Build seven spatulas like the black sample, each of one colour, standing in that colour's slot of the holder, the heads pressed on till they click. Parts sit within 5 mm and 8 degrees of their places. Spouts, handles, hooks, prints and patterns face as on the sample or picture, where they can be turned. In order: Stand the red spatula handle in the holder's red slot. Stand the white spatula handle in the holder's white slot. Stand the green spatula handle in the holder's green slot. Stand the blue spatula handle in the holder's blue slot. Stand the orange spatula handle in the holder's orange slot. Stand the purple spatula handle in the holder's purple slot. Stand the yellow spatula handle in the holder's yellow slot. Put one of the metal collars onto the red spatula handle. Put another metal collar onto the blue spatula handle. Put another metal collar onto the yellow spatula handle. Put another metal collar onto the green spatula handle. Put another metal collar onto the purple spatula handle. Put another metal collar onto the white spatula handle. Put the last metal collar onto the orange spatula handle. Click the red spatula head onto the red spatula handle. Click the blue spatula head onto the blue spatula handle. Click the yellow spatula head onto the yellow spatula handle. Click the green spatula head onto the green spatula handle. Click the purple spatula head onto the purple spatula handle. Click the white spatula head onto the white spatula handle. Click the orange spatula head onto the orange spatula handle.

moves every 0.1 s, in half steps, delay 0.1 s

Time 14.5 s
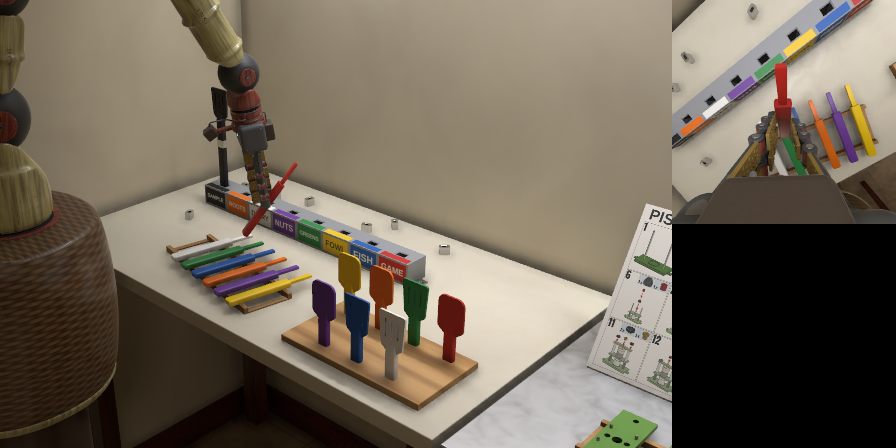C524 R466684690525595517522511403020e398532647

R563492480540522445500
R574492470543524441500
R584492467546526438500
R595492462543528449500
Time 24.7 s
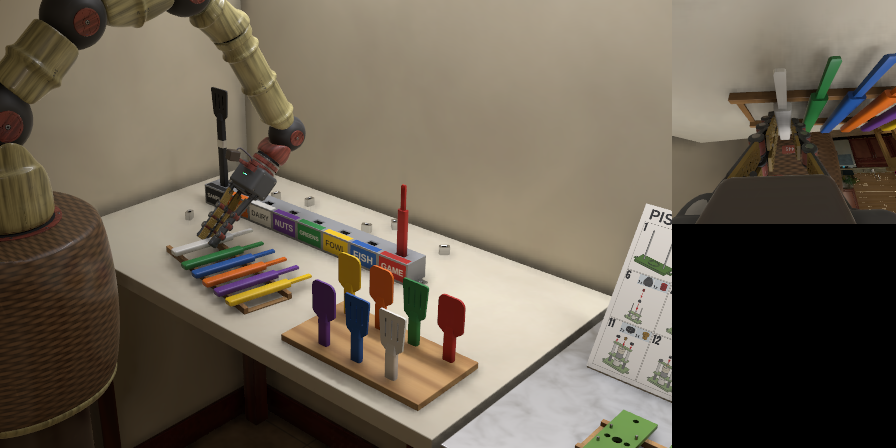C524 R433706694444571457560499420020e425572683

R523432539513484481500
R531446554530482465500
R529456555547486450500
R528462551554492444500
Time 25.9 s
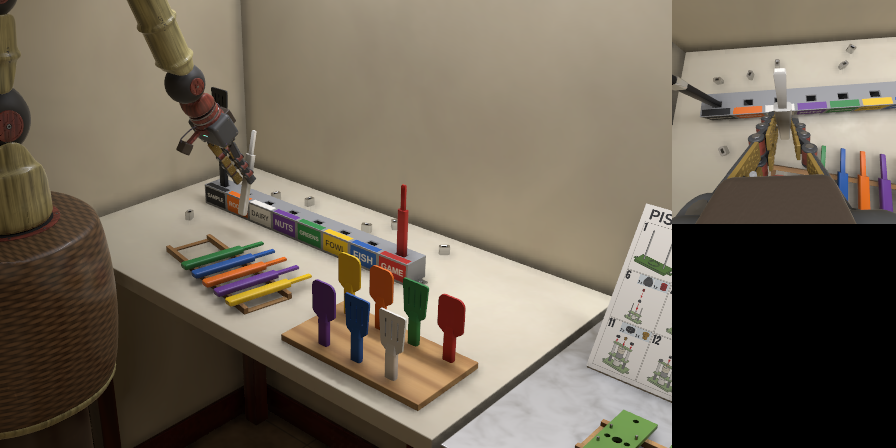C524 R450680724543577547573501432020e389534658

R528462549523496475500
R528480543505498495500
R526502534494498509500
R519514522491500510500
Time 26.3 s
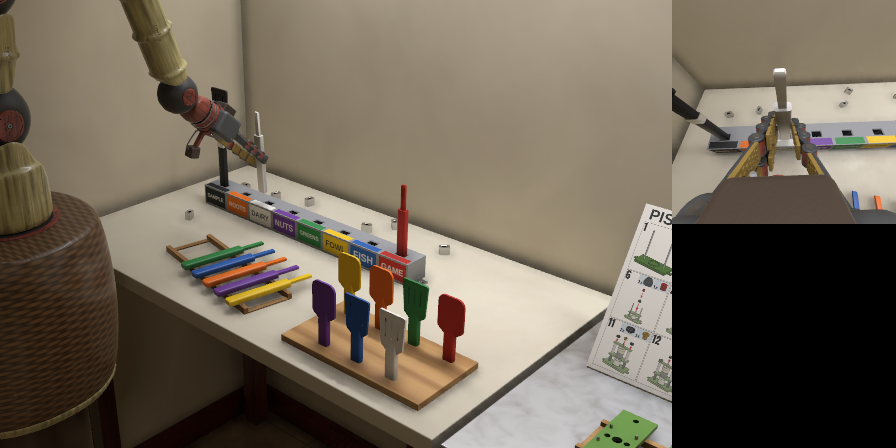C524 R455676733549568554574500433020e389536659

R511510511495500505500
R504504501
R501498498
hold
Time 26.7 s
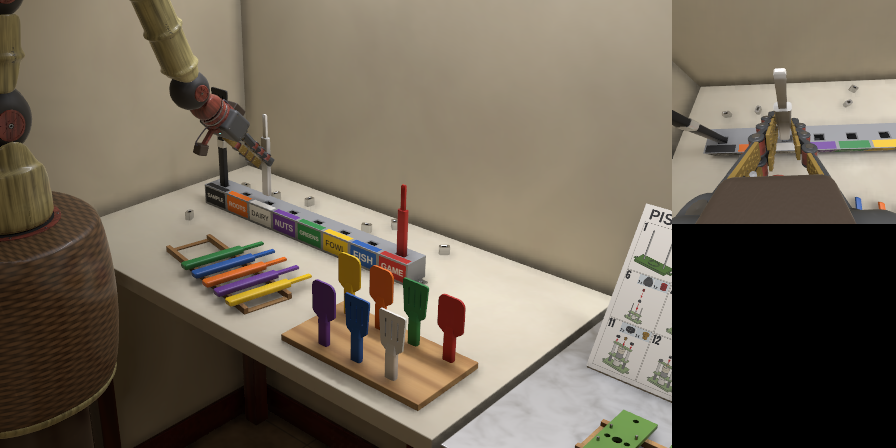C524 R457679735547572552574500433020e392537662

hold
R503506497
R505516495
R505522495
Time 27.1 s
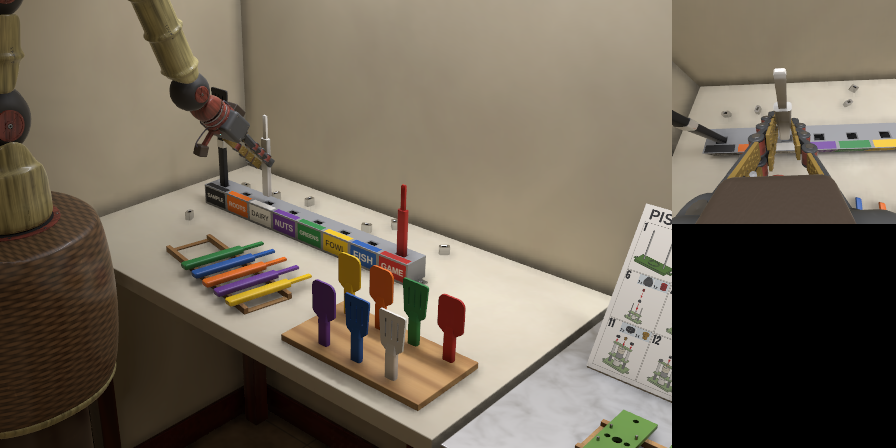C524 R457680735547572552574500433020e392538662

R505524497
R503526497
R499532496
R499538498
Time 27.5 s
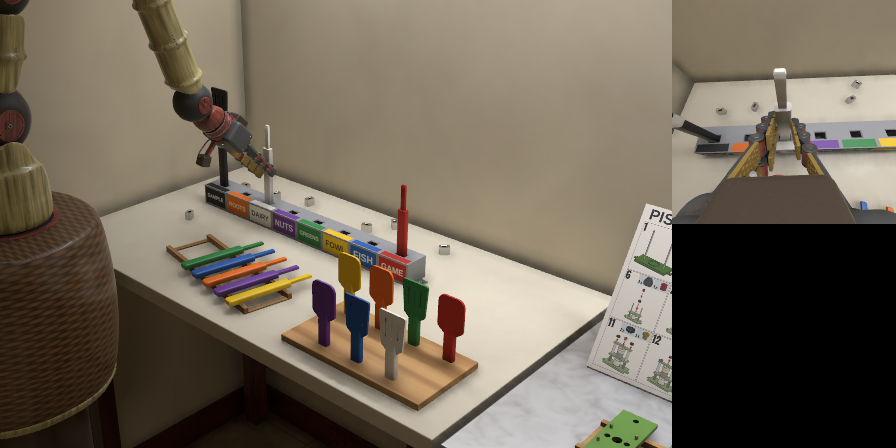C524 R458687735547572552574500433020e396543666

R499538498
R499528498
R499514496
R499504496
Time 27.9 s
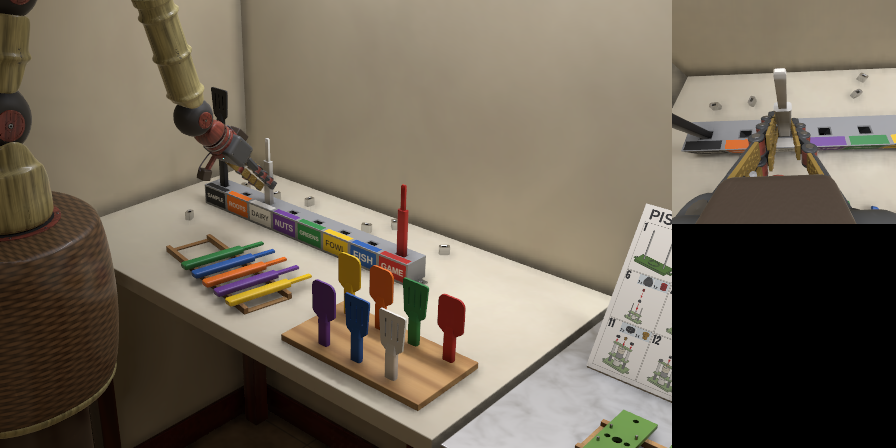C524 R458693735547572552574500433020e398547669

hold
hold
R501498498499500502510
R501498498499500502509
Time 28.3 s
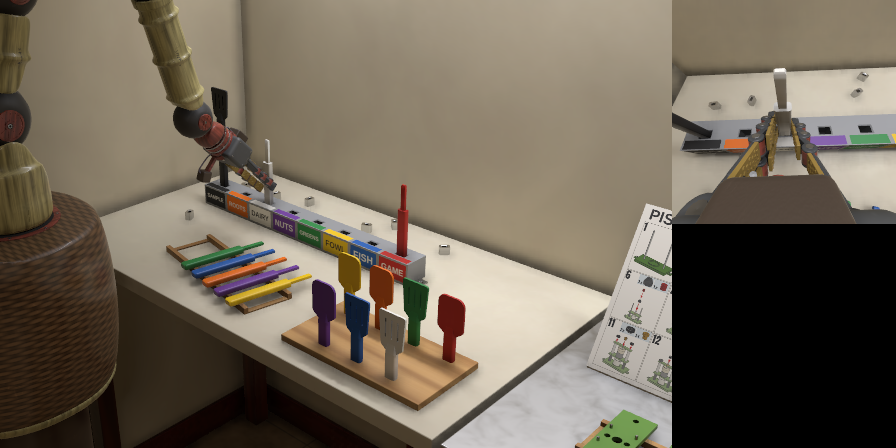C524 R458693735547571552574500433020e399548669

hold
hold
hold
hold
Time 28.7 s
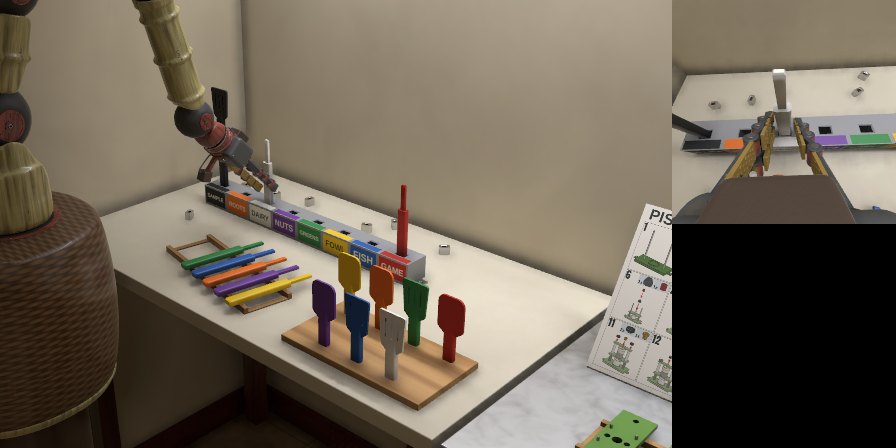C524 R458694735546572552574501433030e399548669

R497494495
R492486490
R484474481501500498500
R476458467503502497500
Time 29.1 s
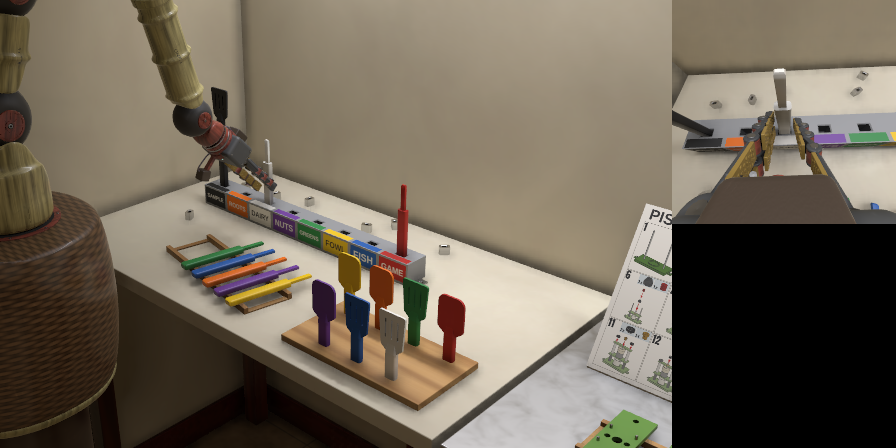C524 R457692734546572552574501433030e398547669

R467450454505502495500
R472466449505504495500
R479492447501504498500
R485518440481506518500
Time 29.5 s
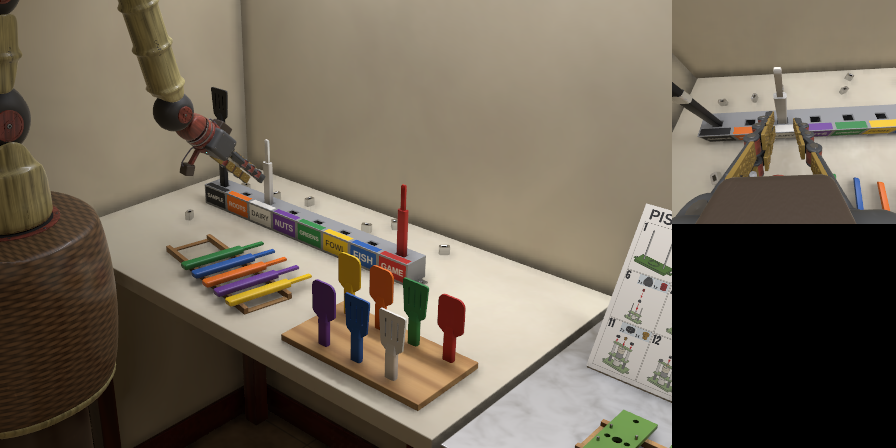C524 R451685724550569553573500431030e392540661

R487526432461508537500
R488520439454508546500
R484516450454506548500
R487514455454504546500
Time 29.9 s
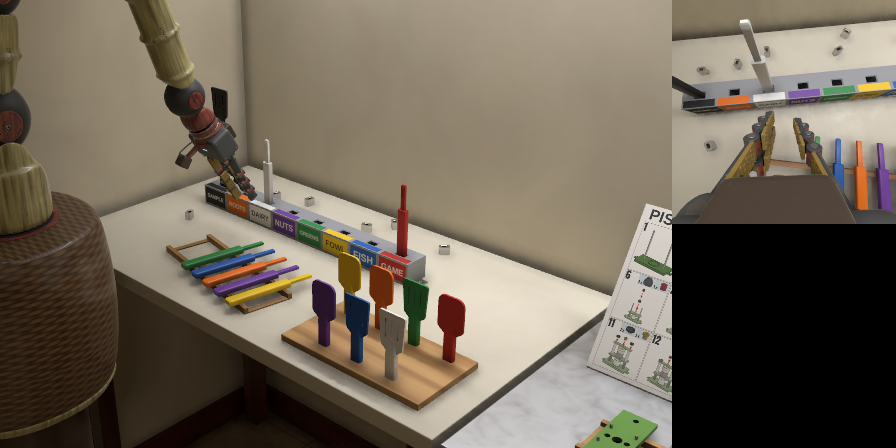C524 R448691712529592528569500428030e394535659

R490514452449504550500
R487516447443506557500
R486514444439508564500
R483516440438508568500
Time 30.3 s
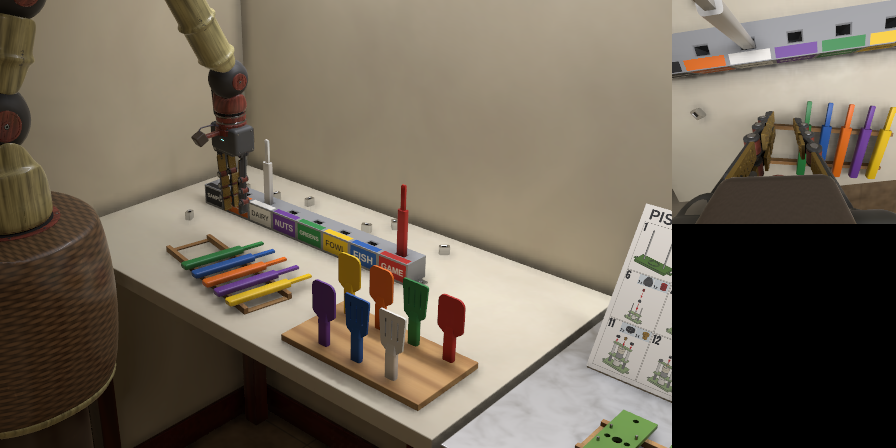C524 R445694702491599491567499426030e406542667

R482516435440508569500
R480520430445510566500
R479518432457510551500
R483516441475510531500
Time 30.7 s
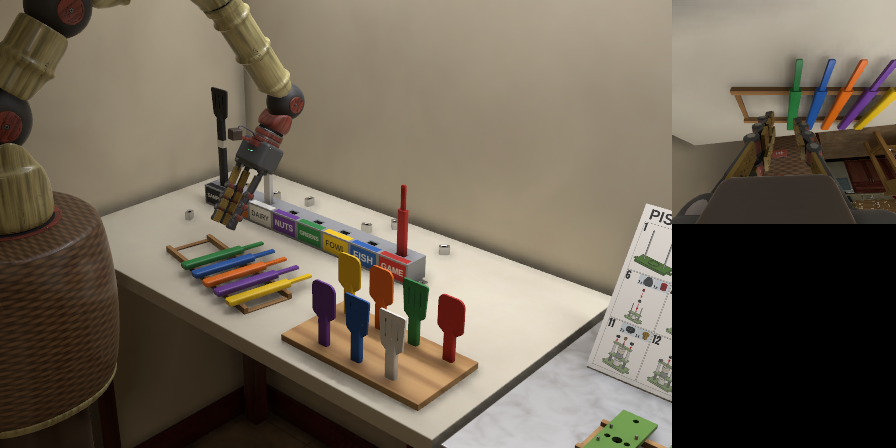C524 R442698691452579461563500422030e422559676

R486510459490508514500
R490506475
R495502488
hold
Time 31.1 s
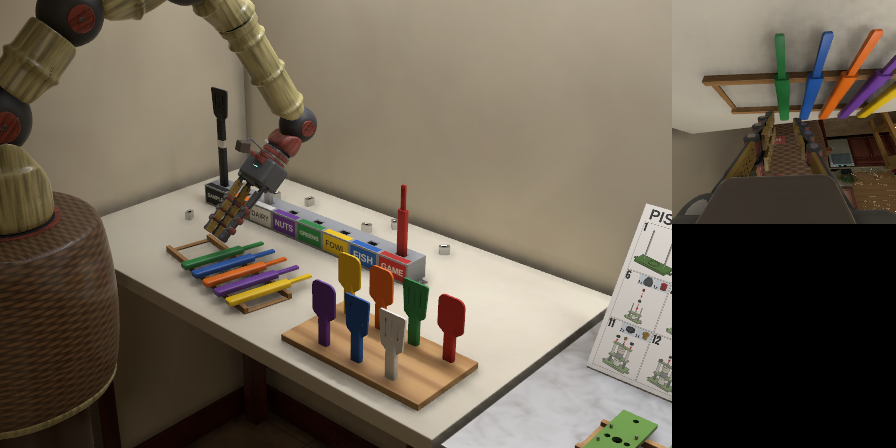C524 R440700684443571458559500419030e429568675

hold
hold
hold
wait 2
R496496499
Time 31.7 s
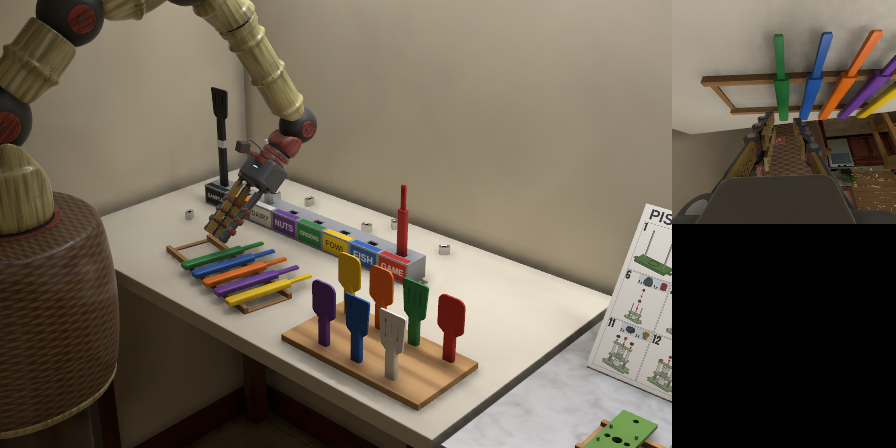C524 R440700684443571458559500419030e429568675

hold
hold
hold
R500508500
R500520500
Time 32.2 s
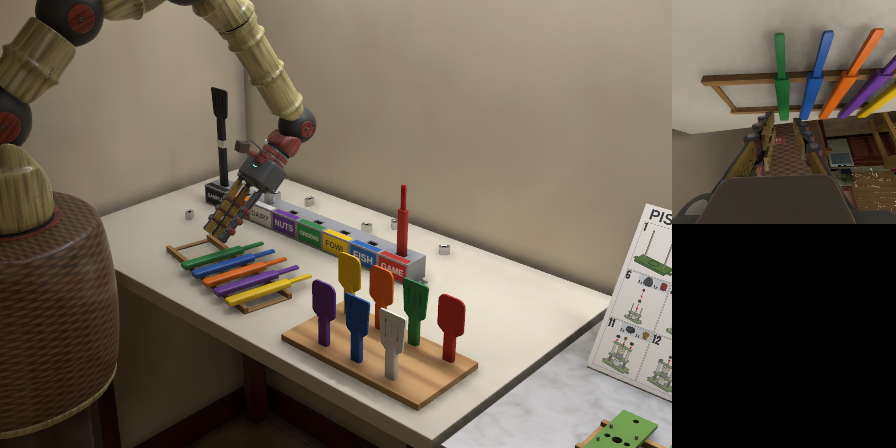C524 R440700684443571458559500419030e429568675

R500534500
R502540501501500498500
R501538498
R499528498
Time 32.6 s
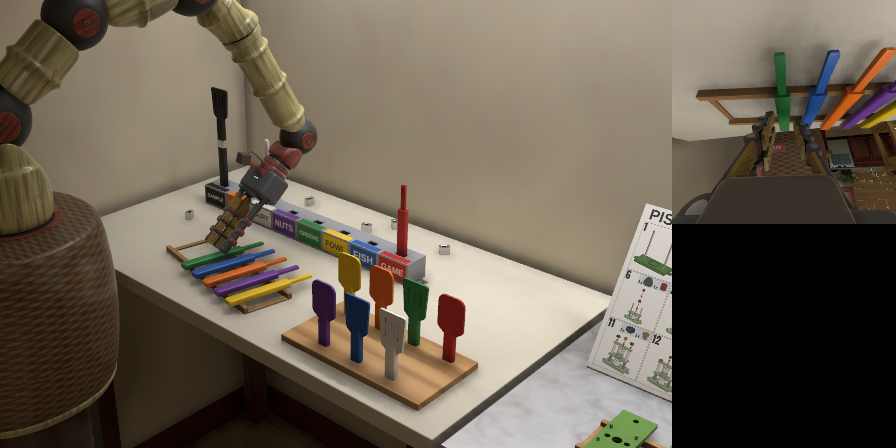C524 R440708684443571458559500419030e431573677

R499516498
R498508499
hold
hold
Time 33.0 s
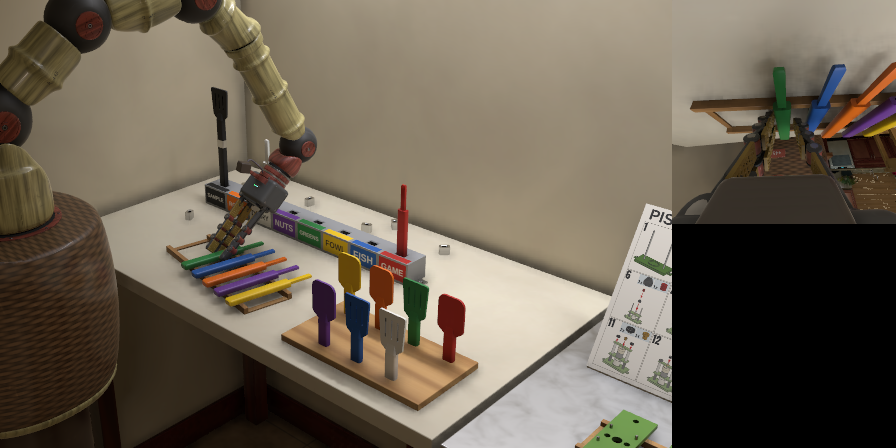C524 R440712684443571458559500419030e432576678

R500496500500500500470
hold
R499498498
hold
hold
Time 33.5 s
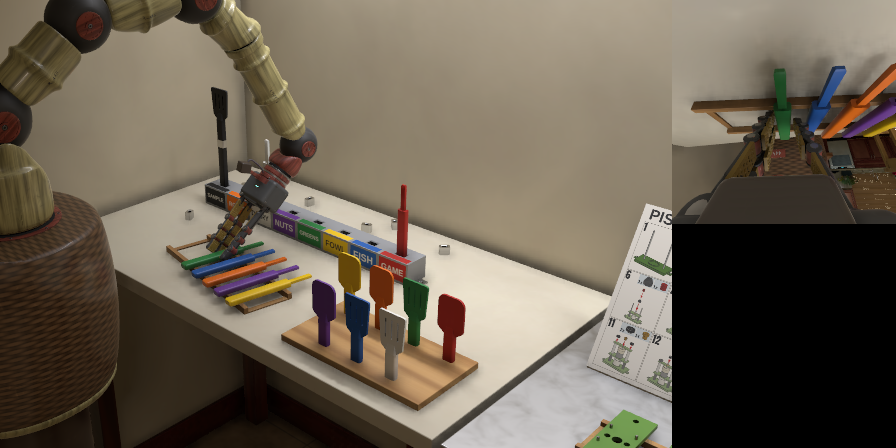C524 R440712684443571458559500419029e432576678

hold
hold
hold
hold
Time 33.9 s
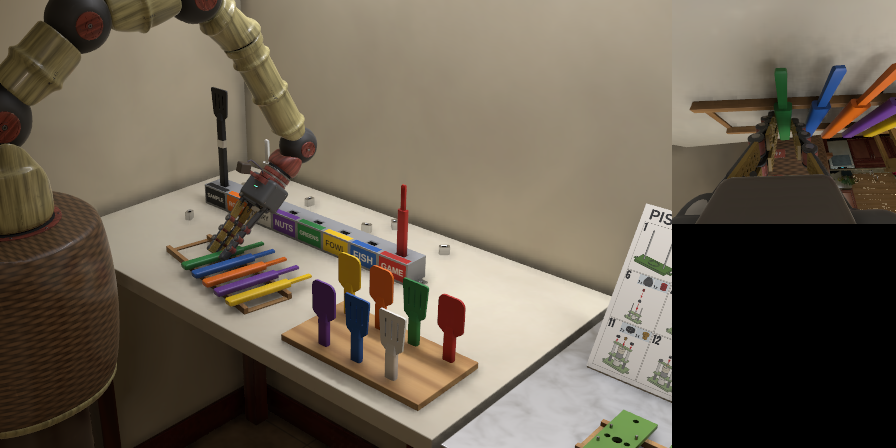C524 R440712684443571458559500419021e432576678

hold
R498482499
R500462500
R505432504501502498500
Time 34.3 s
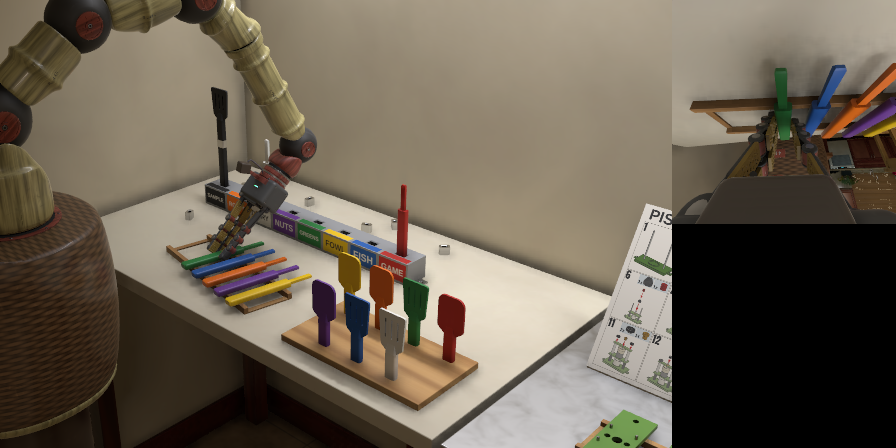C524 R440711684443571458559500419020e432576678

R509412505501504496500
R526416511508506486500
R541434517516508471500
R552456522530510452500
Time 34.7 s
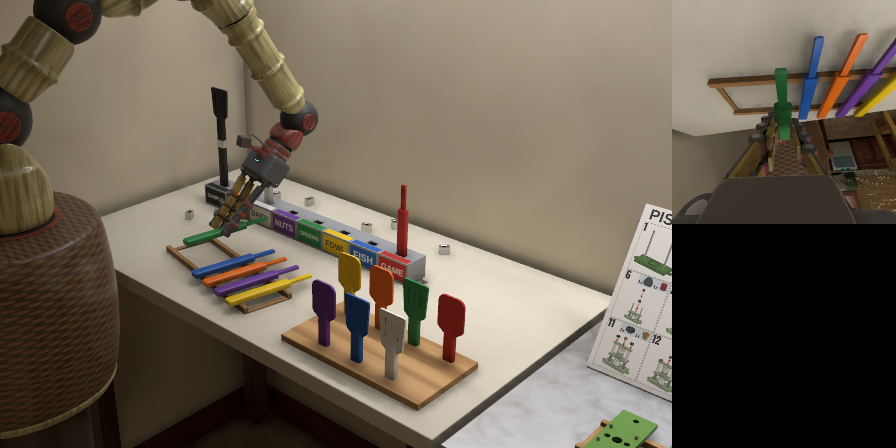C524 R443696685446575461557499418020e427563673

R553470525541510434500
R548476523547508426500
R544476522551508425500
R544476522551508427500
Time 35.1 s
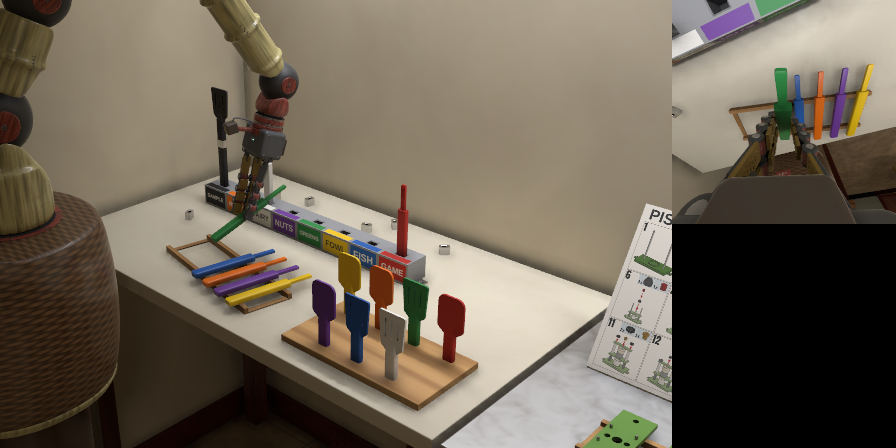C524 R454690690480597486551498414020e413542661

R544478520551508427500
R539478523549508433500e458480470
R536478520545506440500
R539476517542506445500
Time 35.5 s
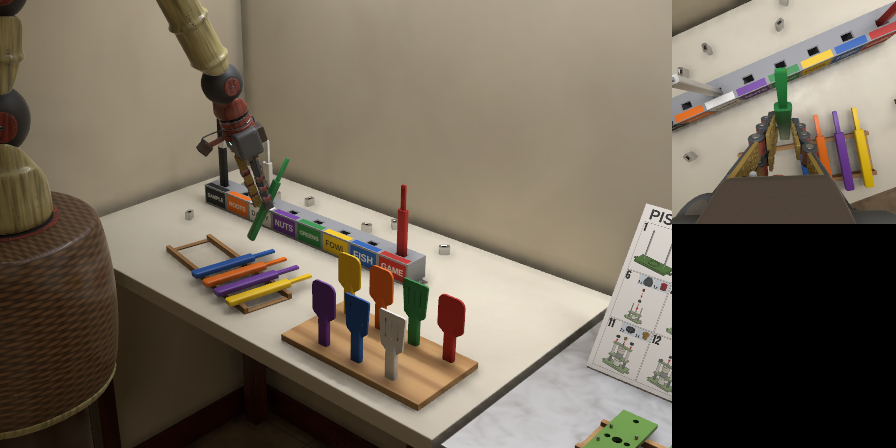C524 R462686695530593521546505411020e398532650

R547476517541508449500
R556470523540508453500
R559468526525500469500
R557470528504488486500
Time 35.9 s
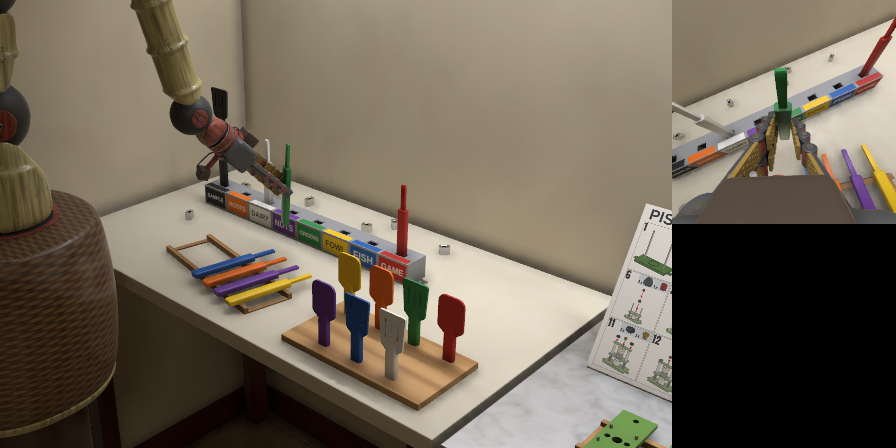C524 R474680700564564543545515412020e401539650

R551474526484468498500
R542484522473450501500
R533500515475450501500
R527514514481466501500
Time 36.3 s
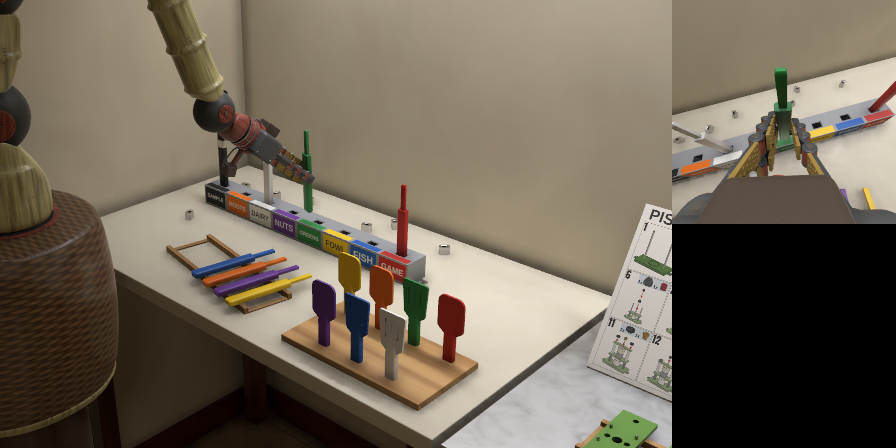C524 R483676705556566550562506422020e404537648

R517518513492484500500
R508510510
R499500504
R498496501
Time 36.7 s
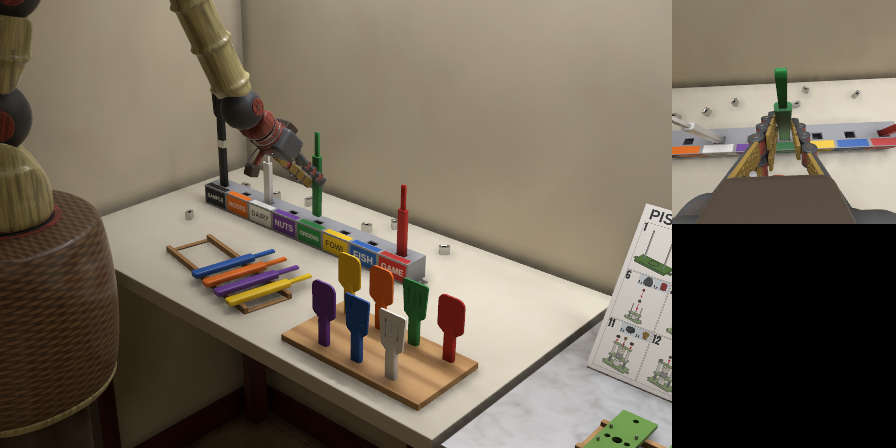C524 R487680708547571552574500432020e410539649

hold
R498498499
hold
R499502502498498499500
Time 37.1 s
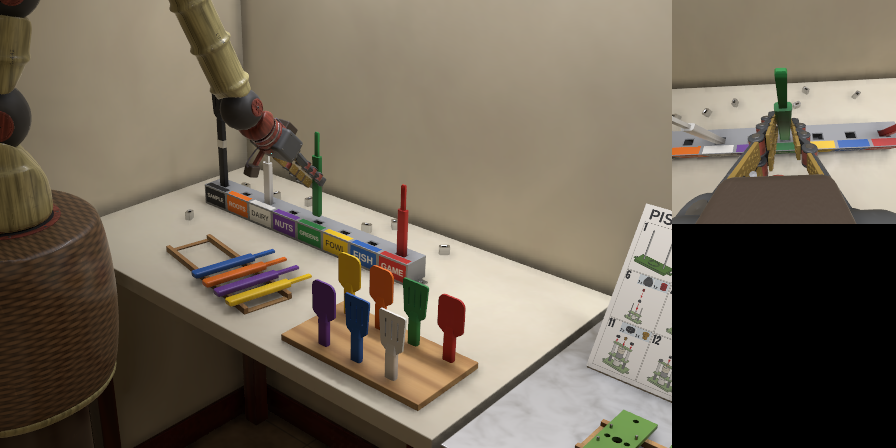C524 R487679708548571552574500432020e410539649

R499510502
R501518504
R499522502
R498526499
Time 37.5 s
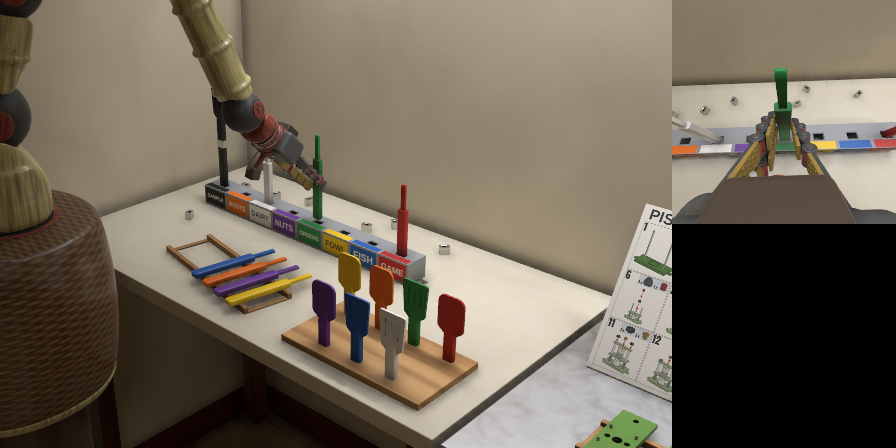C524 R488682709547571552574500433020e412541650

R497532497
R498534499
R498538499
R496530499
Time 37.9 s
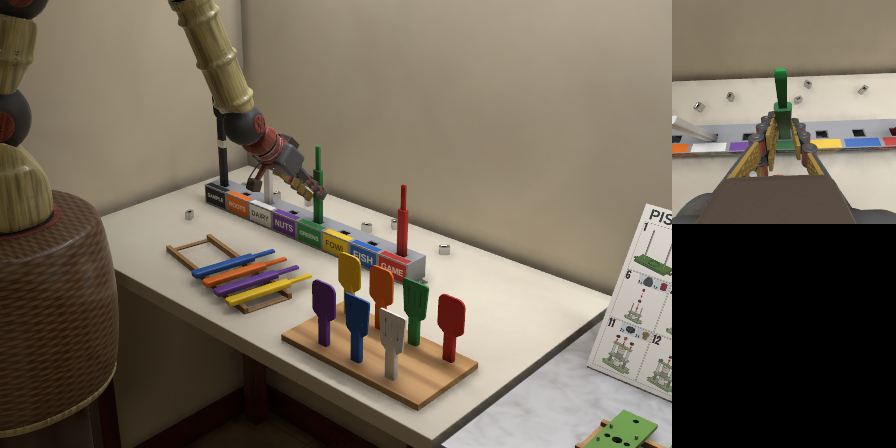C524 R488690709547571552574500433020e416547652

R497516497
R497504497
hold
hold
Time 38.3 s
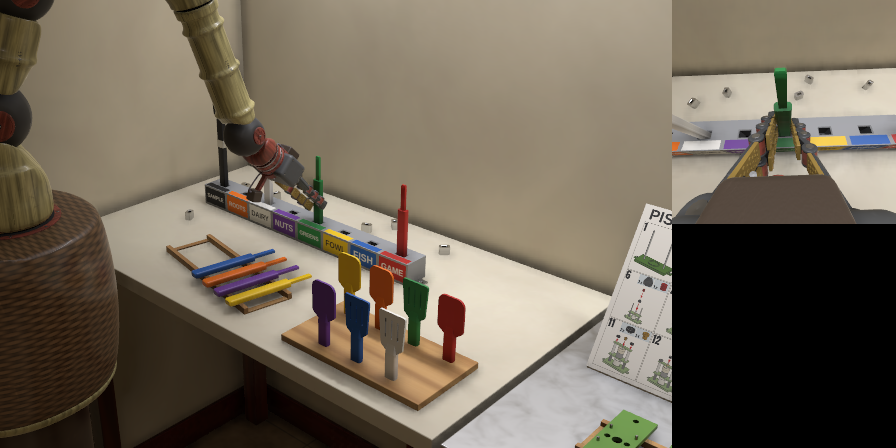C524 R488693709548571552574500433020e418549653

hold
R498500499498500499510
R498500499498500499509
hold
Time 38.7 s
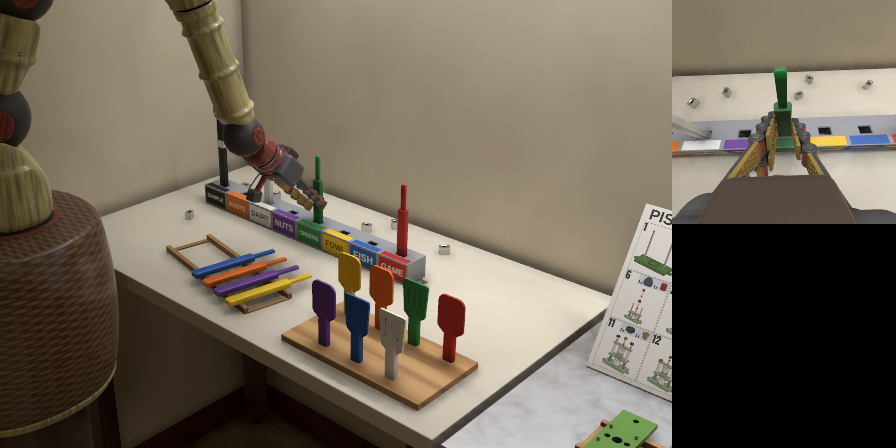C524 R488693709548571552574499433020e417549653

hold
hold
R498494499
R495490497
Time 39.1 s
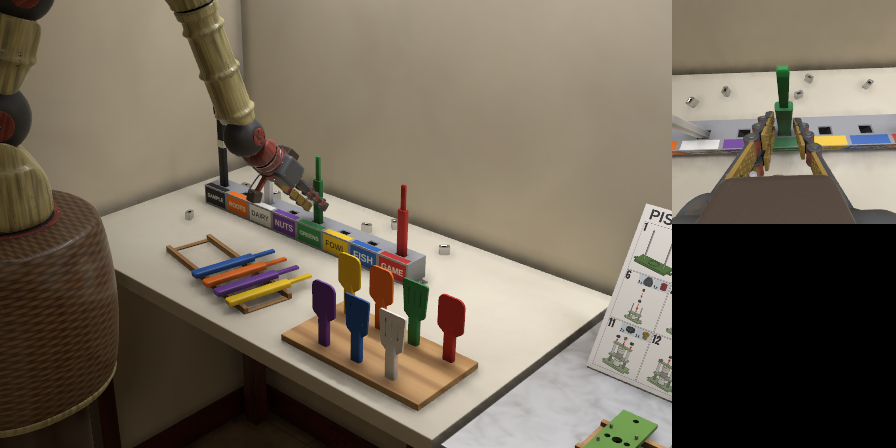C524 R488694709548571551574499433030e417549653

R488482491
R480470480502502501500
R471456469502506501500
R468452464506514500500
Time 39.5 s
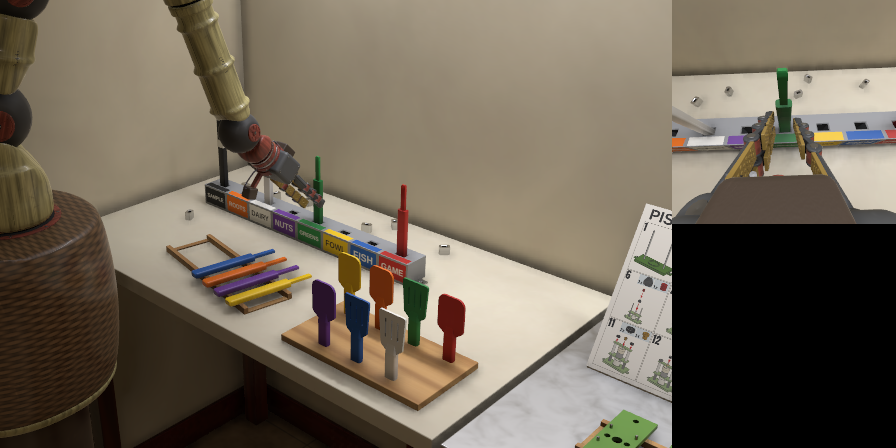C524 R485690706548571551573500432030e415547651

R469466469513530499500
R470488473519542499500
R466506474521546498500
R459516466515538500500
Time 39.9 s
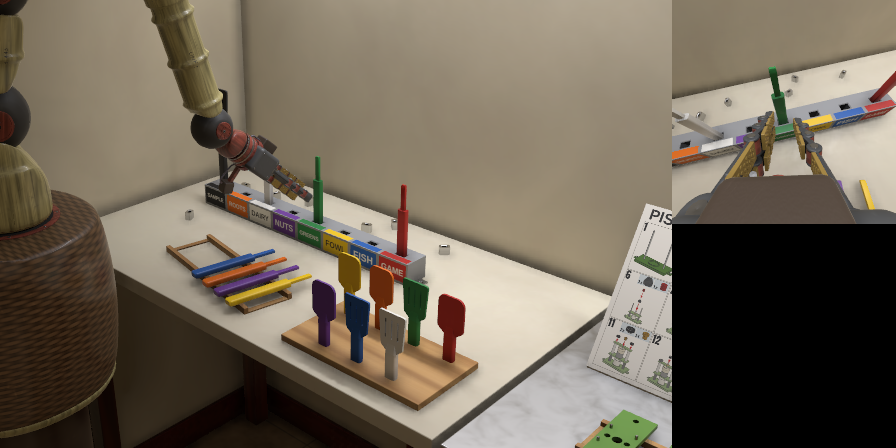C524 R479685700559566546557507418030e407542649

R451520460497520512500
R447524457478504527500
R455520461463496546500
R460520464455494558500
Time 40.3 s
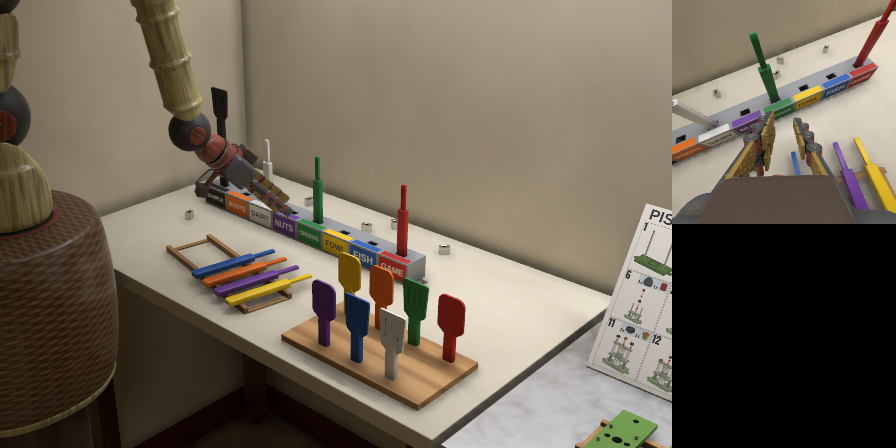C524 R469690692556575535545508411030e403541650

R467512477462494556500
R478506484474496543500
R485502486479496532500
R486502484480498528500
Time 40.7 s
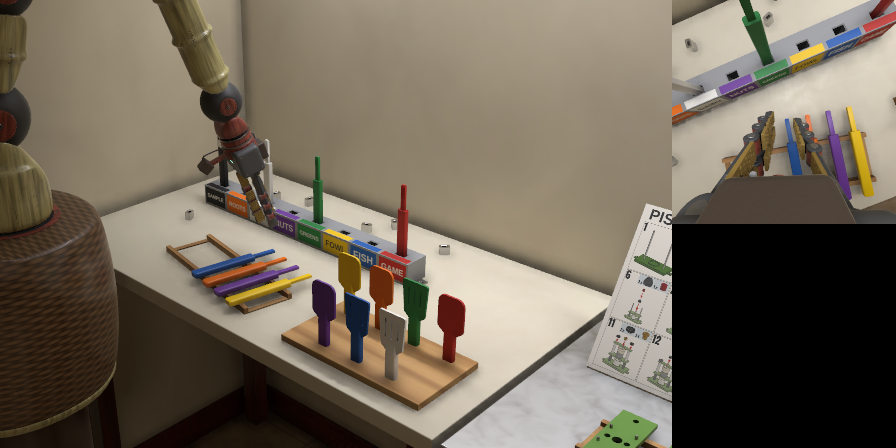C524 R463693687523596515546502411030e406535651

R485502486481498526500
R485504488482498526500
R479506484475496539500
R469512475465494559500
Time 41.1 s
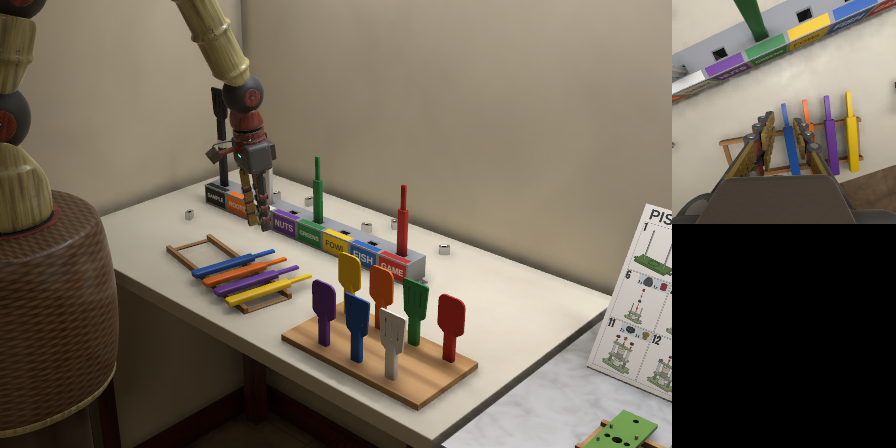C524 R460695685506600503547500412030e409536653

R461514469458494571500
R452518462457492575500
R451516460462490564500
R456514463474488541500
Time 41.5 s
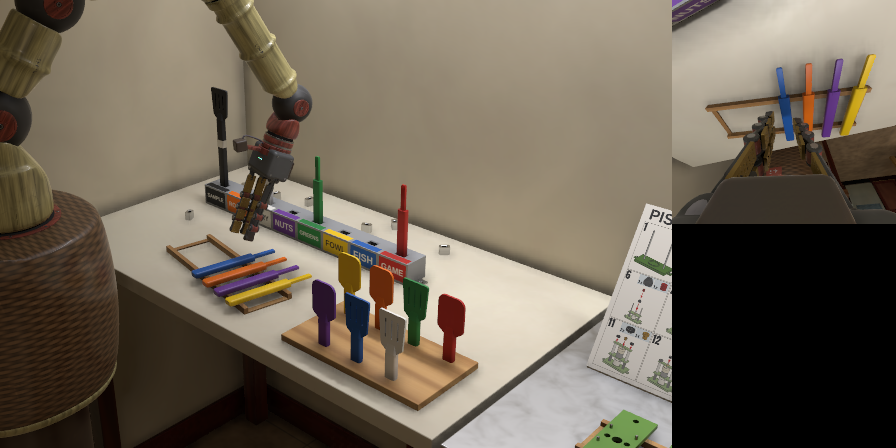C524 R451699678456585472553500415030e428556665

R466508472488486520500
R476504481496490505500
R486500490498494499500
hold
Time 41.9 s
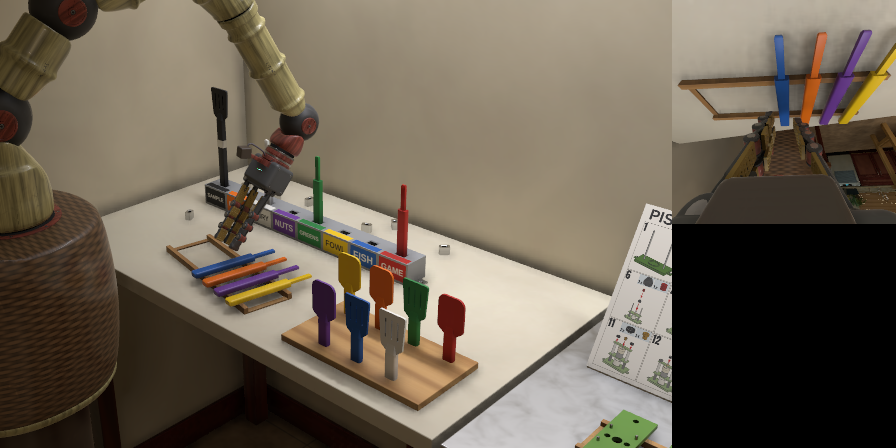C524 R446700674451580464559500419030e429559667

hold
hold
R498498499
R498502499
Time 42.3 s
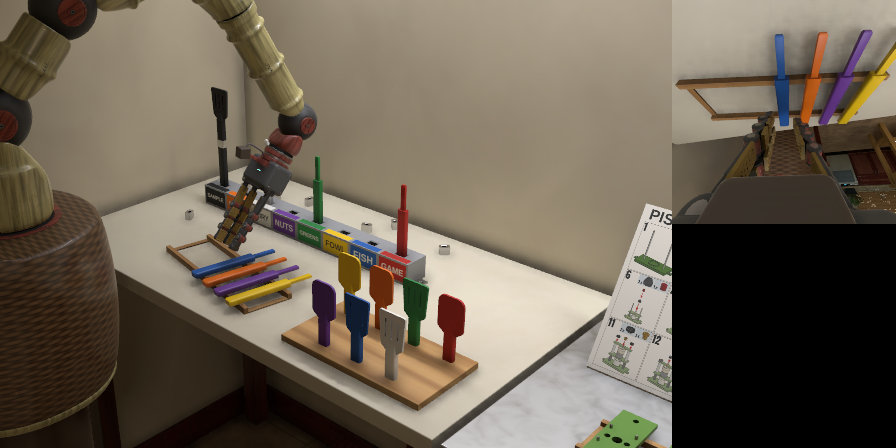C524 R446700674452580464559500419030e429560667

R500512500
R502524501502500501500
R502538501
R500542500
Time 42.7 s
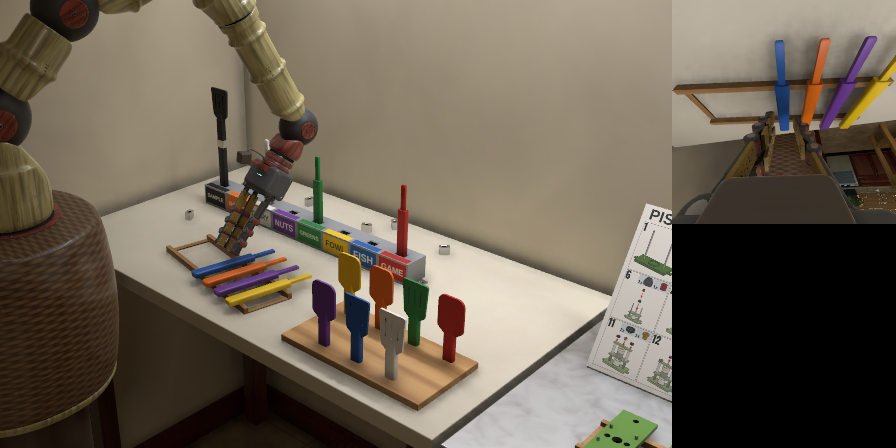C524 R447704674451580464559500419030e430562668

R498538499
R498526499
R498514499
R498504499
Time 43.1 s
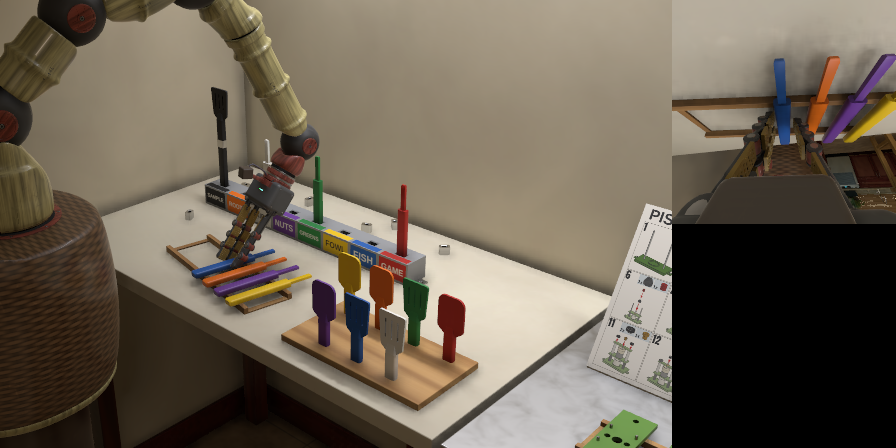C524 R447712674451580464559500419030e434569669

hold
hold
R498498499500500500470
hold
hold
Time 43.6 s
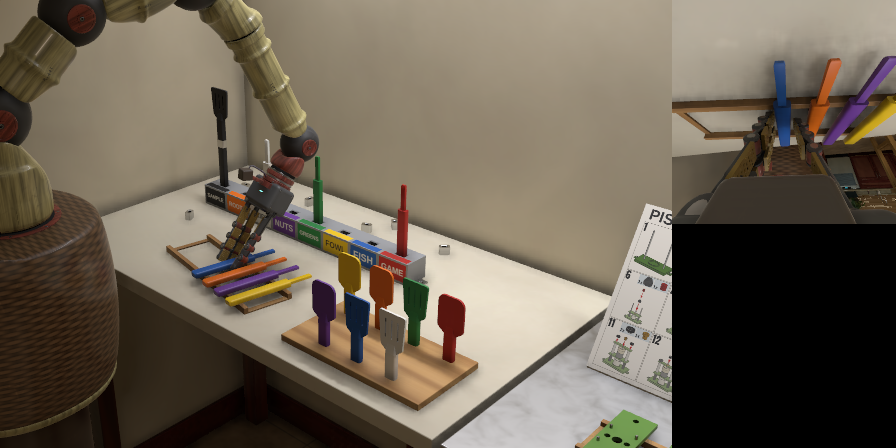C524 R447712674451580465559500419030e434569670

hold
hold
hold
hold
